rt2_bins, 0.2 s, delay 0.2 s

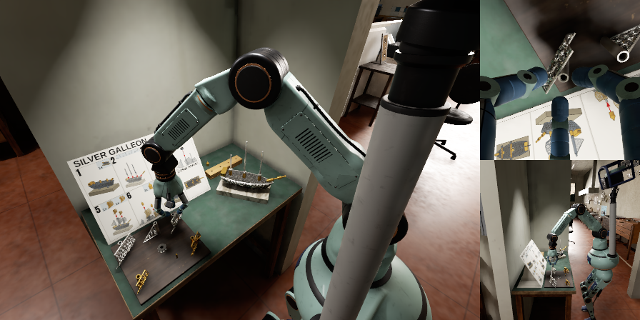R 457 255 85, -2 -1 -100, 82 57 -2, 27, tips 0 -22 146, 19 11 146, -19 11 146. Base. Camera -75 465 705, 58 -56 -60, -67 -74 5

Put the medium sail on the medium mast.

0 129 128 117 128 128 128 197 128 128 128 128 128 128 128 128 128 128 128 128
